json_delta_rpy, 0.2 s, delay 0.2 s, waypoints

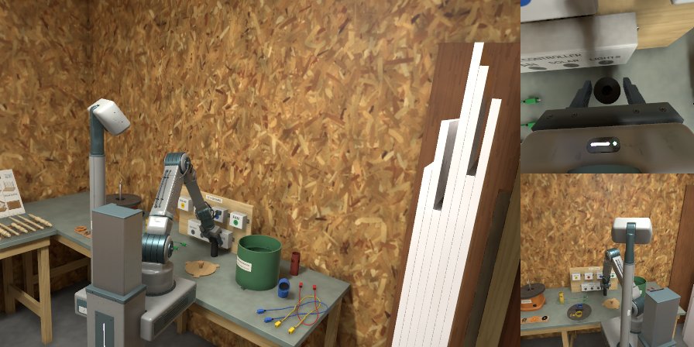R 626 30 81, 49 -10 -86, -20 -98 0, 58. Base. Camera -1052 -821 892, 91 34 -22, 37 -93 8

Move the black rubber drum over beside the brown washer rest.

{"arm": {"position": {"x": 5.3, "y": -0.9, "z": -9.1}, "rotation": {"roll": 0.0, "pitch": -0.1, "yaw": 0.1}}}
